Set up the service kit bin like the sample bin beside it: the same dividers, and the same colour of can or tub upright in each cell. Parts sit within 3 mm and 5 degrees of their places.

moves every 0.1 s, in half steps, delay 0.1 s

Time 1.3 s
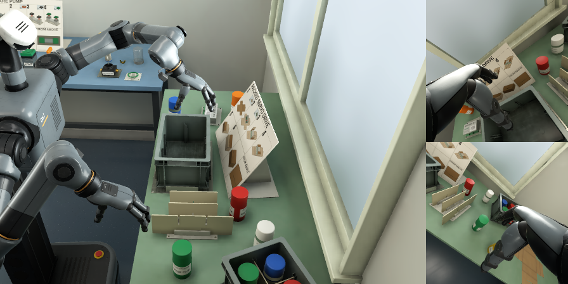C538 R452692413500600501600500507096t517487622i529606624m506607625r482607621e367708392 L491682530500600499400499493096t517513622i529394623m506393625r482393621e420650604

hold
B505500494
B516500479
L504502498 B528499462
R508506496 B533498453
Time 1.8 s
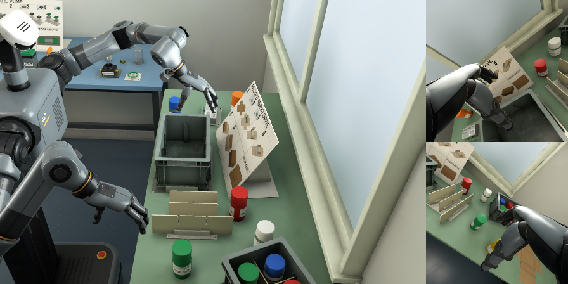C538 R451691409500600500600500504096t517487622i529606624m506607625r482607621e367708391 L495681525500600499400500497096t517513622i529394623m506393625r482393621e425650602

R508506493 B530499458
B519499476
R490494503
R487490510 L485490510
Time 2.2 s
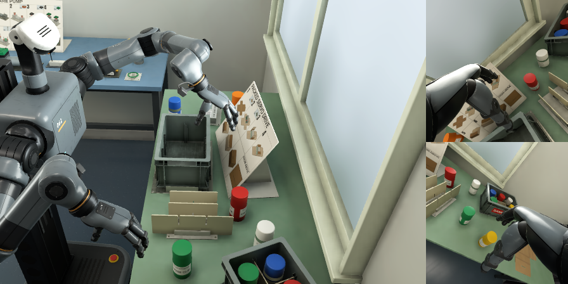C538 R453693396499600501600501493096t517487622i529606624m506607625r482607621e364708389 L510683507499600500400499508096t517513622i529394623m506393625r482393621e447650591

hold
hold
hold
hold
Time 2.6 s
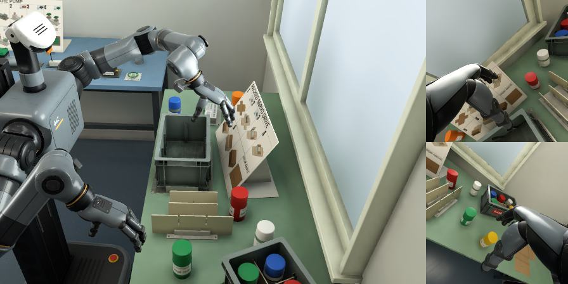C538 R451691399500600500600500494096t517487622i529606624m506607625r482607621e365708389 L507681510500600499400500507096t517513622i529394623m506393625r482393621e446650592

hold
hold
L496498503
hold
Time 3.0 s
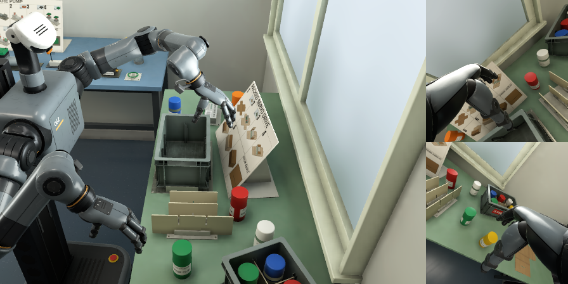C538 R452692398500600501600500494096t517487622i529606624m506607625r482607621e365708389 L507681510500600499400500507096t517513622i529394623m506393625r482393621e447650592

E509500
L502500500 E532500
E564500
E591500
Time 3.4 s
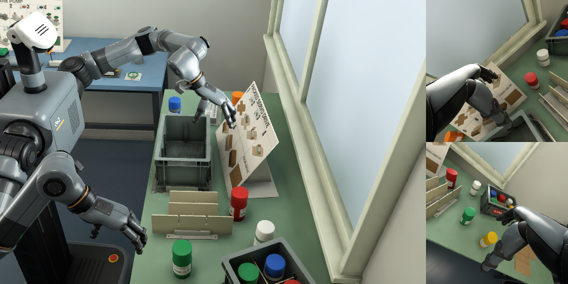C538 R452692398500600501600500494096t517487622i529606624m506607625r482607621e365708389 L508682509499600499400499507096t517513622i529394623m506393625r482393621e447650592

E601500
E590500
E561500
hold
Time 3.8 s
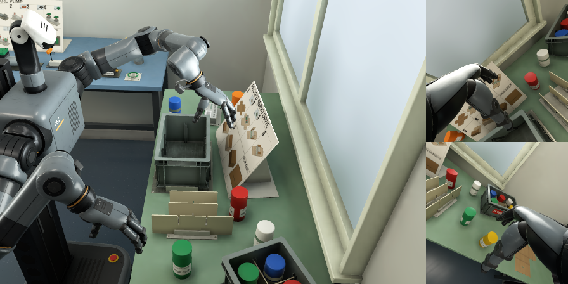C538 R452692398500600501600500493096t517487622i529606624m506607625r482607621e365708389 L508682509499600499400499507096t517513622i529394623m506393625r482393621e447650592

hold
hold
hold
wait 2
R505504509500492500500t500501501i500499501m500498500r500498500e496496498 L501500522500496500500
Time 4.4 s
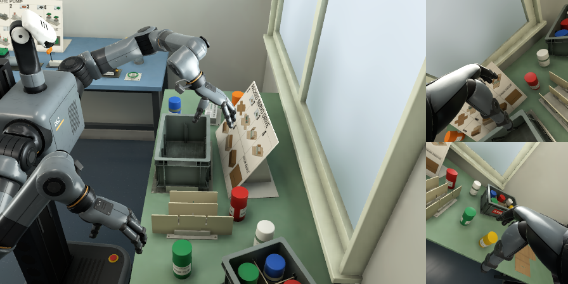C538 R452692398500600501600500493096t517487622i529606624m506607625r482607621e365708389 L508682509499600499400499507096t517513622i529394623m506393625r482393621e447650592

R514510519500484500500t500507502i499493501m500493500r501493500e493490495 L501500548500492500500
R522516531500476500500t500511501i499489501m500488500r501488500e492484492 L503500575500488500500
R525522539500468500500t500514501i499486500m500488500r501489500e498488495 L506500594500484500500
R528524542500464500500t500512500i499488500m500488500r501489500e512496498 L508498603500482500500
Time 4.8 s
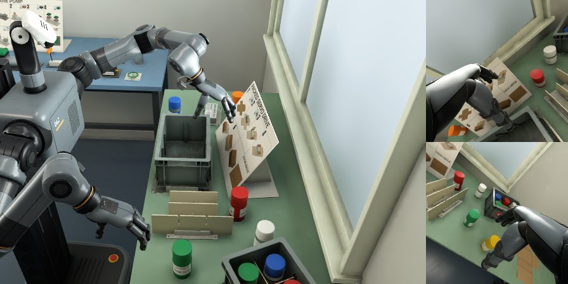C538 R455694402500600501600500505089t517494624i528598625m506600625r483599621e364706388 L508682519500600499400500502096t517513622i529394623m506393625r482393621e443651598

R530524543500464500500t500512500i499488500m500488500r501488500 L507500605502482501500
R530524541500464500500t500513500i499487500m500488500r501488500 L507500605502482501500
R530526541501464498500t500513500i499488500m500488500r501488500 L507500605500482500500
R530524543503464499500t500511500i499488500m500488500r501488500 L507500605500482500500
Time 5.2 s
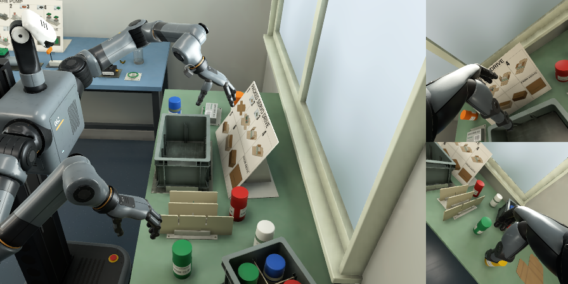C538 R461700411499600500595501532056t517510624i527581625m506584625r484584621e368705388 L510682542500600500401500488096t517513622i529394623m506393625r482393621e434651611

R530524543500464500500t500509500i499490500m500488500r501488500 L505500605502482501500
R530524541500464500500t500509500i500495500m500495500r500495500 L507500605502482501500
R528524540501464498500t500502500i500497500m500495500r500495500 L507500605500482500500
R530526541501462498500t500503500 L507498607500482500500
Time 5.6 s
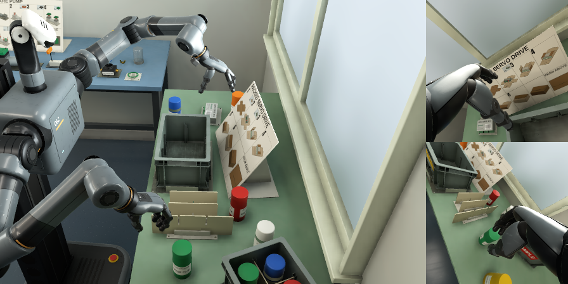C538 R468705420499600500582501557030t517523624i525569625m506570625r485570621e375703387 L511682565500600500403500474096t517513622i529394623m506393625r482393621e425652620

R530524543501464498500t500502499i500497499m500498499 L505500605502482501500
R530524543500464500500t500509498i500494499m500497499 L505500596502484501500
R530524541502464501500t500501500i500499500m500499500 L506500583500486500500
R530524541503464499500t500504499i500498500m500498500 L505500559500490500500
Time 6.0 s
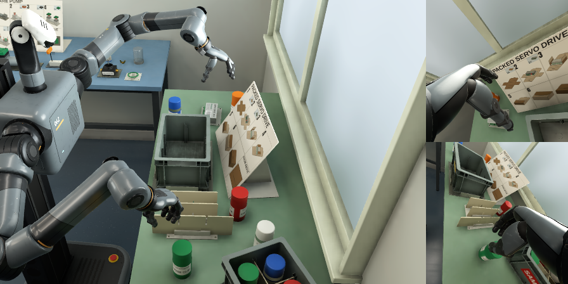C538 R474711430499600500563501578022t517527623i525565624m506567624r486567621e385703388 L513682588500600500408500462096t517513622i529394623m506393625r482393621e416652626

R528524540501464498500t500497501i500503501m500501501 L502500536502494501500
R528524540500464500500 L501500518
R528524540500464500500m500501500 L501500509500498500500
R530524541501464498500i500501500
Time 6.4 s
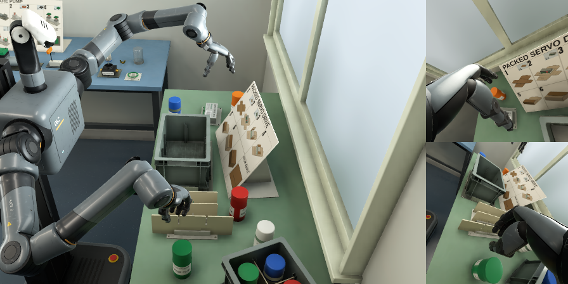C538 R480715438499600500542500591021t517528623i525565625m506567625r486567621e397704392 L514682597500600500410500457096t517513622i529394623m506393625r482393621e414653627

R530524541501464498500
R530524543500464500500
R530524543500466500500
R527524540501466498500
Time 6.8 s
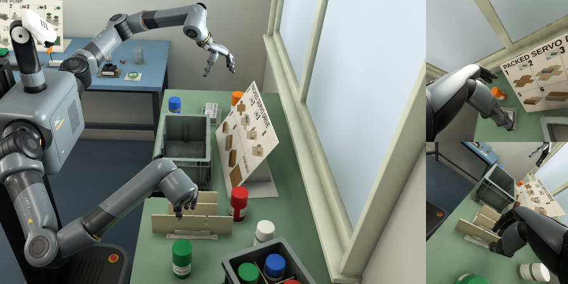C538 R488722448499600500512500599024t517527624i525567625m506567624r486567621e409705399 L514682598500600500410500457096t517513622i529394623m506393625r482393621e414653627

R525520534501470498500
R519514526500478500500
R512510518500484500500
R506506511501490498500
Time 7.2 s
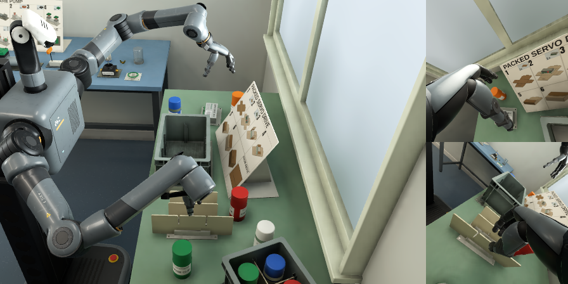C538 R493726455500600500491500600024t517526624i525567625m506567624r486567621e419705406 L514682598500600500410500457096t517513622i529394623m506393625r482393621e414653627

R503502503
hold
R500500500
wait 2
R504516502
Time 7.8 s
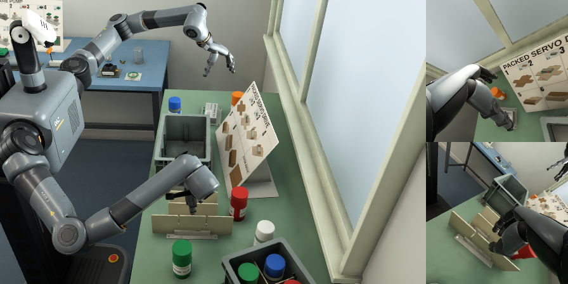C538 R494727457500600500485500599024t517526624i525567625m506567624r486567621e421705408 L514682597500600500410500457096t517513622i529394623m506393625r482393621e414653627

R506532502497500501500
R506542502
R506540502
R503538503
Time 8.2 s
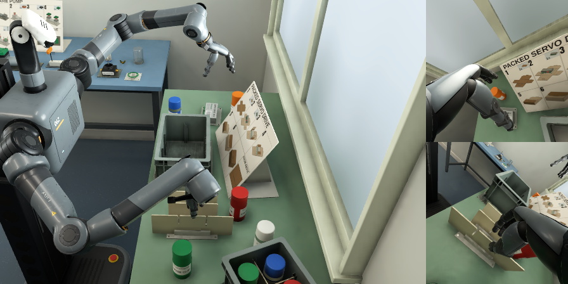C538 R495733458500600499485501599024t517526624i525567625m506567624r486567621e421707409 L514682597500600500410500457096t517513622i529394623m506393625r482393621e414653627

R500536500t500503500i500497500m500498500r500497500
R500534500t500505500i499494500m500495500r500494500
R500528500t500505500
R500516500t500505500i499494500m500495500r501494500
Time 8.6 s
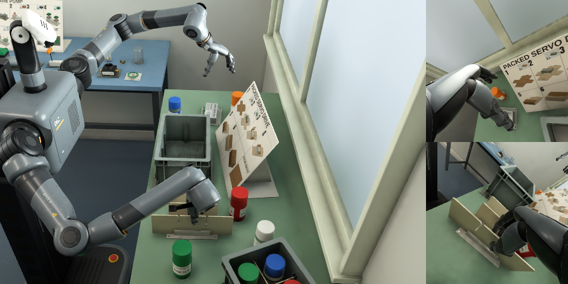C538 R496741458500600499485501599019t517529624i525564625m506565624r486565621e420710410 L514682597500600500410500457096t517513622i529394623m506393625r482393621e414653627

Rt500504500i499494500m500495500r501494500
Rt500504500i499494500m500495500r501494500
Rt500505500i499493500m500495500r501494500
Rt500505500m500495500r500494500
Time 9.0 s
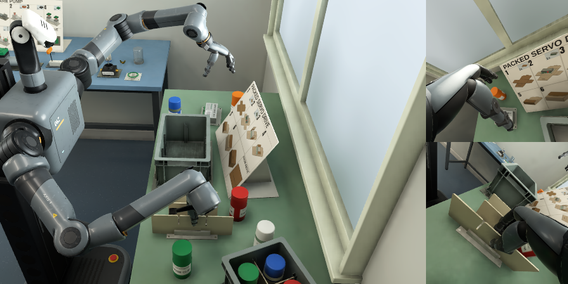C538 R496743458500600499485501599007t517534624i524557625m506559625r487557621e420710410 L514682597500600500410500457096t517513622i529394623m506393625r482393621e414653627

Rt500505500i500497499m500495500
Rt500502499i500496499m500500499r500496499
Rt501515494i499488495m500498498r500496499
Rt503527487i498480491m500495496
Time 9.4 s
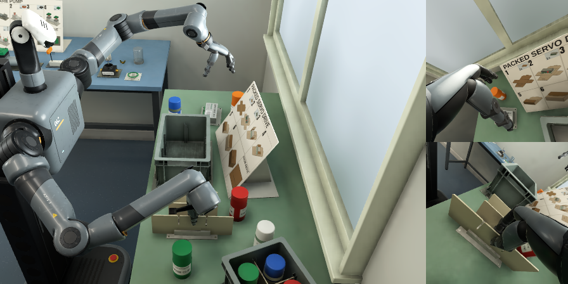C538 R496743458500600499485501599001t517537624i524555626m506553624r487551621e420710410 L514682597500600500410500457096t517513622i529394623m506393625r482393621e414653627

Rt505535481i498476488m500491496r500495498
R498496499t505534482m500493497r500494497
R498478499i498476488
R500454500
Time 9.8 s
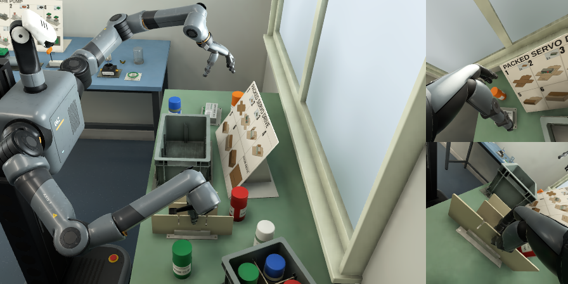C538 R496743458500600499485501599000t517539623i524553625m506552623r487549621e419710410 L514682597500600500410500457096t517513622i529394623m506393625r482393621e414653627

R500428500500502500500
R499408502500506500500
R496400514500512500500
R496402529501518498500
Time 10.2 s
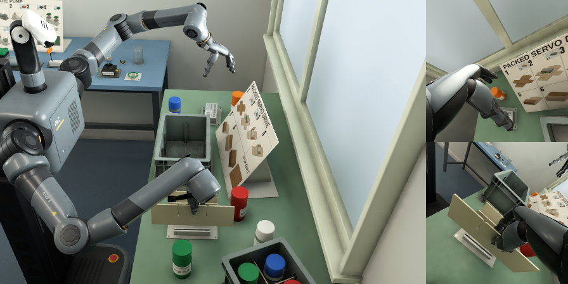C538 R496728458500600499487501599000t517539623i524553625m506552623r487549621e422706409 L514682597500600500410500457096t517513622i529394623m506393625r482393621e414653627

R493418543501522498500
R491434553502526501500
R491452557502530501500
R490464559503534499500
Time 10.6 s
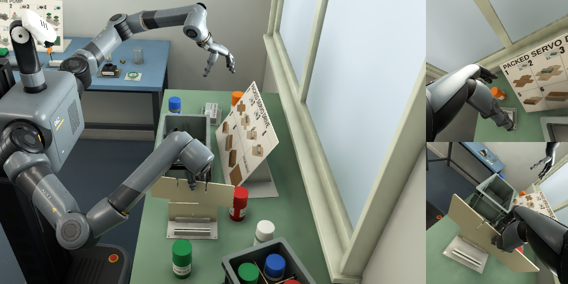C538 R494710467500600500504500600000t517539623i524553625m506552623r487549621e424701409 L514682597500600500410500457096t517513622i529394623m506393625r482393621e414653627

R489470563503536499500
R487474566503536499500
R487478573503536499500
R485482581503536499500
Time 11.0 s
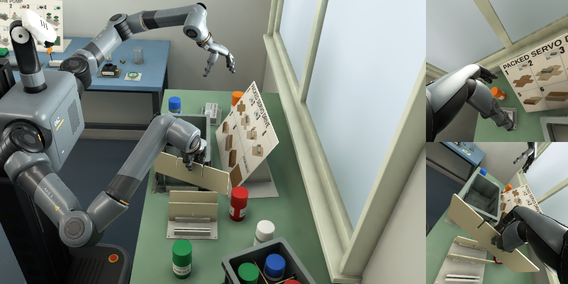C538 R492703481501600500530499595000t517539623i524553625m506552623r487549621e426701411 L514682597500600500410500457096t517513622i529394623m506393625r482393621e414653627

R485484587503536499500
R485486587501536498500
R485486587501536498500
R486486585503534499500
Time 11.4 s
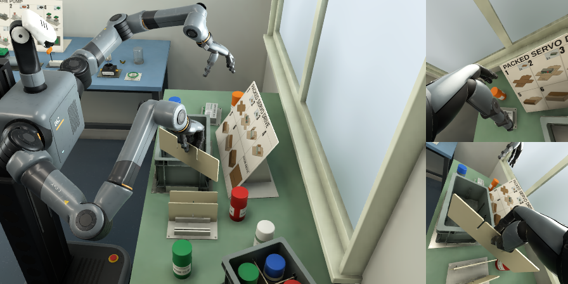C538 R489700499502600500556499583000t517539623i524553625m506552623r487549621e431700417 L514682597500600500410500457096t517513622i529394623m506393625r482393621e414653627

R483488586503534499500
R484488584503536499500
R485490581503536499500
R487492573503536499500
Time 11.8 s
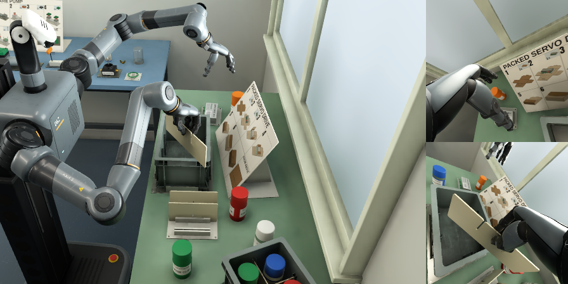C538 R486697516503600500573498568000t517539623i524553625m506552623r487549621e439696429 L514682597500600500410500457096t517513622i529394623m506393625r482393621e414653627

R487494566503536499500
R489498561501536498500
R489504561501534498500
R489510561503532499500
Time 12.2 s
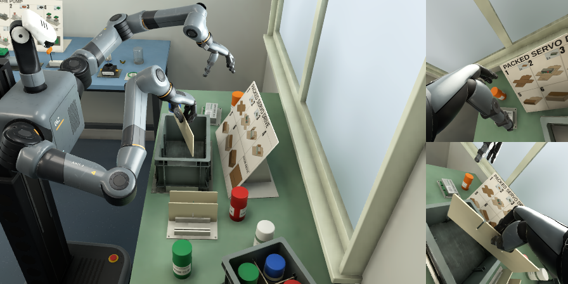C538 R483696534504600500591496542000t517539623i524553625m506552623r487549621e444692443 L514682597500600500410500457096t517513622i529394623m506393625r482393621e414653627

R491520553503528499500
R491528542501522498500
R494524524500514500500t506533483m500493496
R498516510500508500500
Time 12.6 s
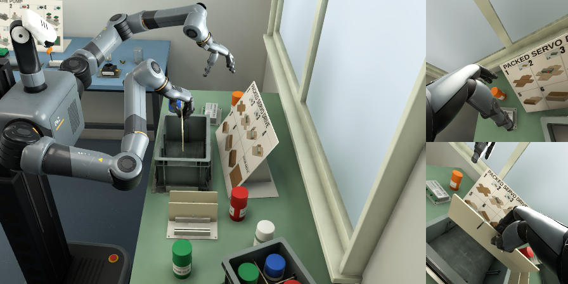C538 R481700545505600500598495521000t517539623i524553625m506552623r487549621e446691456 L514682598500600500410500457096t517513622i529394623m506393625r482393621e414653627

hold
R498504499
hold
hold
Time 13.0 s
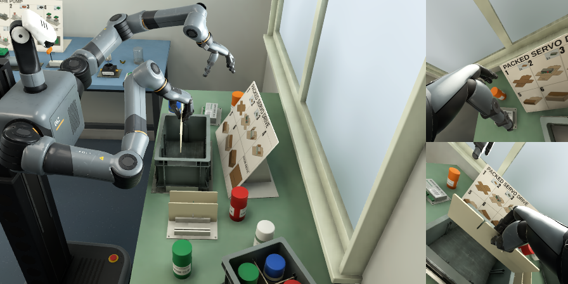C538 R481703546505600500598495517000t517539623i524553625m506552623r487549621e446692458 L514682597500600500410500457096t517513622i529394623m506393625r482393621e414653627

hold
R503502497502502501500
R507506494
R508508492503502499500
R507508494
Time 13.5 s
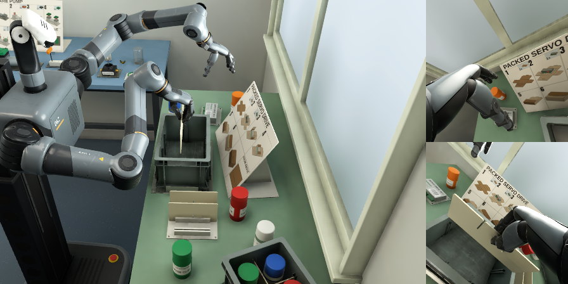C538 R482704546505600501599495517000t517539623i524553625m506552623r487549621e445693457 L514682598500600500410500457096t517513622i529394623m506393625r482393621e414653627

R506508496
R503510497
R501512498
R500516500
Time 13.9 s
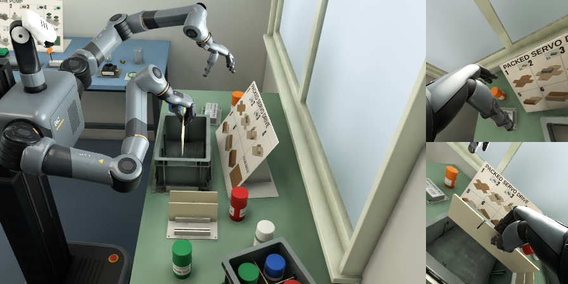C538 R483706545505600501599494516000t517539623i524553625m506552623r487549621e445694456 L514682597500600500410500457096t517513622i529394623m506393625r482393621e414653627

R500520500
R500524500
R498530499
R498532499
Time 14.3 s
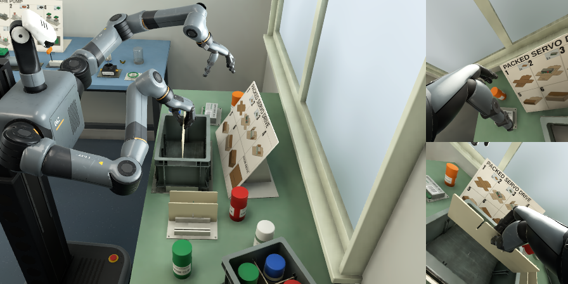C538 R483710545505600501599494516000t517539623i524553625m506552623r487549621e444696455 L514682597500600500410500457096t517513622i529394623m506393625r482393621e414653627

R500528500
R500526500
R500524500
R500520500
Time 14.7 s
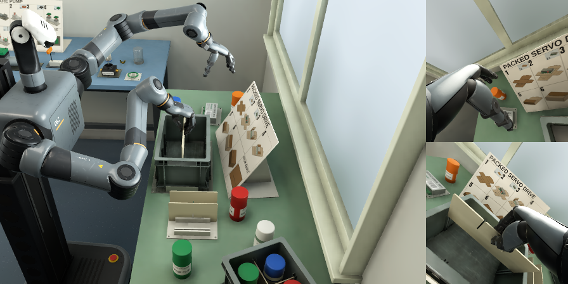C538 R483717545505600501599494516000t517539623i524553625m506552623r487549621e443699454 L514682597500600500410500457096t517513622i529394623m506393625r482393621e414653627

R498512499
hold
hold
hold
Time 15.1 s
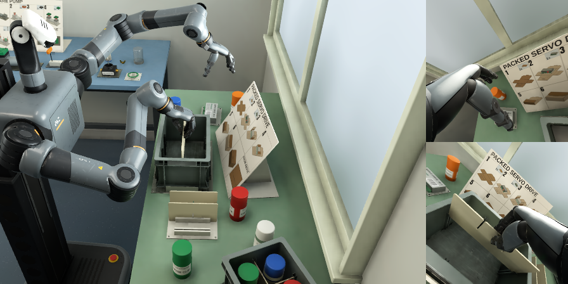C538 R483720545506600501599494516000t517539623i524553625m506552623r487549621e443701453 L514682597500600500410500457096t517513622i529394623m506393625r482393621e414653627

R500520500
R500544500e495514491
R500562500e491520490
R497568501502500501500e489526491
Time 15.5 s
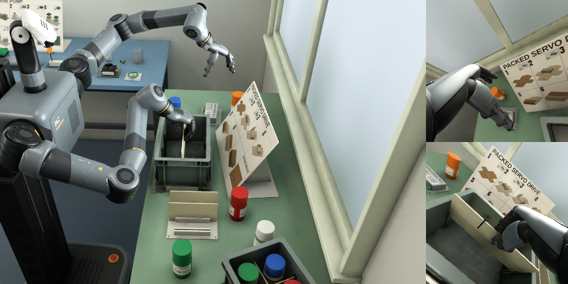C538 R483725545506600501599494516000t517539623i524553625m506552623r487549621e442702453 L514682598500600500410500457096t517513622i529394623m506393625r482393621e414653627

R497562501e488524493
R498550499e492518494
R498534499
R498524499
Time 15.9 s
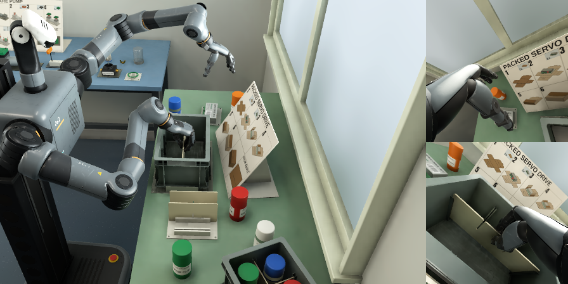C538 R483738545505600502599494516000t517539623i524553625m506552623r487549621e440707451 L514682597500600500410500457096t517513622i529394623m506393625r482393621e414653627

hold
Rt504525489i498481492m500495498r500496498
Rt501509497i499493498m500498499r500499499
Rt500499500i500501500m500501500r500501500
Rt500499500m500501500r500501500
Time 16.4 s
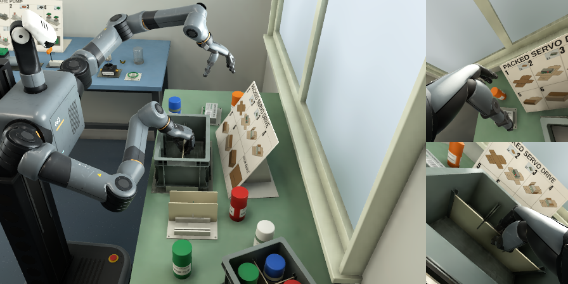C538 R483741545505600502599494516000t517539623i524554626m506552623r487549621e439708451 L514682597500600500410500457096t517513622i529394623m506393625r482393621e414653627

Rt500499500i500502500m500502500r500502500
Rt500498500m500502500r500502500
Rt500495500i501506499m500506500r499507500
Rt500489500i501511498m500512501r499513500
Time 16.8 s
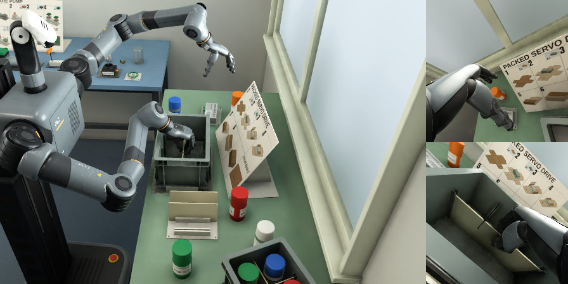C538 R483741545505600502599494516003t517537623i524557626m506555623r487552621e439708451 L514682597500600500410500457096t517513622i529394623m506393625r482393621e414653627

Rt500491500i501512499r499510500
Ri501506500r499509500
hold
hold
